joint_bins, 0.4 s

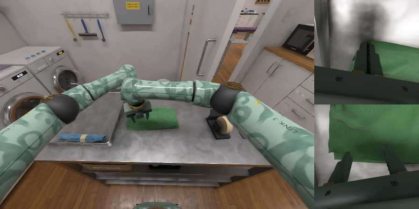R joints 92 -3 -92 79 106 -103 97, 488 83 53, 16 1 -99, 29 -96 4, 57. L joints 83 15 -77 55 116 -116 -102, 589 136 19, -14 0 -99, 0 -100 0, 3. Torso joints 299. Base. Head 0 45. Camera 163 0 477, 71 0 -71, 0 -100 0

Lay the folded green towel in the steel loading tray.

128 99 122 99 121 136 173 133 128 128 128 128 128 128 128 11 128 128 128 128 128 128
